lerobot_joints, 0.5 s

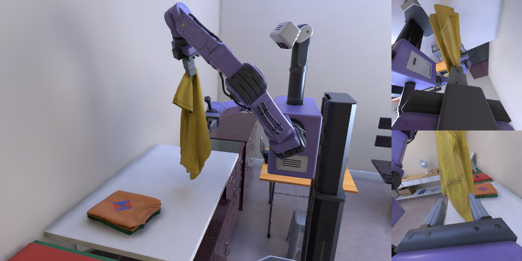R joints 78 57 99 123 143 31 -75, 417 25 237, 0 99 -14, 100 0 0, 56. L joints 151 39 66 73 21 -128 144, 434 161 491, -3 -48 -88, 82 -52 26, 3. Torso joints 670. Base. Camera 99 1202 610, 28 -91 -30, -96 -29 0
{"right_j1.pos": 78.1, "right_j2.pos": 56.9, "right_j3.pos": 99.2, "right_j4.pos": 122.9, "right_j5.pos": 142.7, "right_j6.pos": 30.9, "right_j7.pos": -75.4, "right_grip.pos": 60, "left_j1.pos": 151.3, "left_j2.pos": 38.6, "left_j3.pos": 66.1, "left_j4.pos": 73.3, "left_j5.pos": 21.1, "left_j6.pos": -127.7, "left_j7.pos": 144.2, "left_grip.pos": 3, "t1.pos": 669.9, "forward.pos": 0.0, "left.pos": 0.0, "turn_left.pos": 0.0}

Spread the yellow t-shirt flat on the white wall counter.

{"right_j1.pos": 78.4, "right_j2.pos": 57.5, "right_j3.pos": 99.4, "right_j4.pos": 123.4, "right_j5.pos": 142.8, "right_j6.pos": 31.0, "right_j7.pos": -75.0, "right_grip.pos": 60, "left_j1.pos": 144.8, "left_j2.pos": 29.3, "left_j3.pos": 65.8, "left_j4.pos": 58.2, "left_j5.pos": 44.3, "left_j6.pos": -152.8, "left_j7.pos": 138.0, "left_grip.pos": 3, "t1.pos": 669.9, "forward.pos": -0.1, "left.pos": 0.0, "turn_left.pos": 0.0}
